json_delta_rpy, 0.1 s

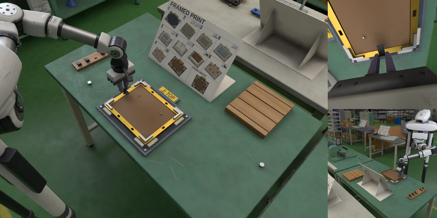R 660 -159 64, -1 0 -100, -88 48 1, 17. Base. Camera -31 -544 931, 58 17 -80, 29 -96 1

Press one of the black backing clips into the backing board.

{"arm": {"position": {"x": -0.1, "y": 0.0, "z": -5.1}, "grip": 0.00}}
